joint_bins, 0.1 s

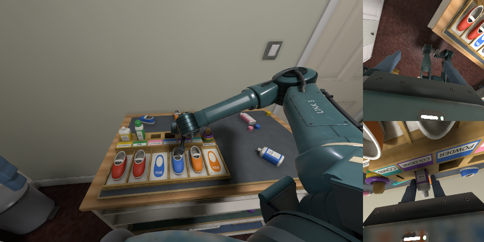R joints 106 46 -120 122 -136 78 -70, 506 -236 84, 65 -27 -71, 38 92 1, 36. L joints 119 61 -88 123 118 -105 66, 329 237 252, 0 0 -100, 0 -100 0, 110. Torso joints 327. Base. Camera 109 -37 461, 73 -35 -59, -43 -90 0

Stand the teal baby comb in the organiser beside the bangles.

131 129 130 129 132 129 126 103 128 128 128 128 128 128 128 255 128 128 128 128
